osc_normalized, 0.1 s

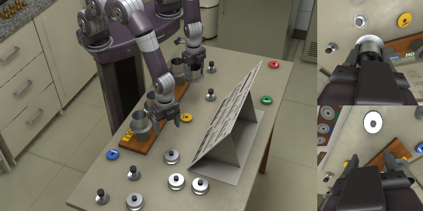R 488 -158 100, 0 0 -100, -17 -99 0, 75. L 333 108 137, 0 1 -100, 0 -100 -1, 60. Base. Camera 1329 -721 1137, -62 40 -67, 59 81 -7

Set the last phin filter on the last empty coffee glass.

[0.000, 0.000, 0.000, 0.000, 0.000, 0.000, -0.60, -0.023, -0.136, 0.020, 0.000, 0.000, 0.000, -0.02, 0.000, 0.000, 0.000]
